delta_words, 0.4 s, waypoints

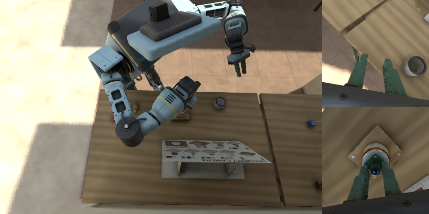R 134 913 415, 0 100 1, 84 0 -54, 23. L 461 860 595, 37 73 -57, -84 0 -55, 28. Base. Camera 1016, 2 91 41, 100 -2 0

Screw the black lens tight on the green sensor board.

R right 0 ccw 50 tipright 1 L right 0
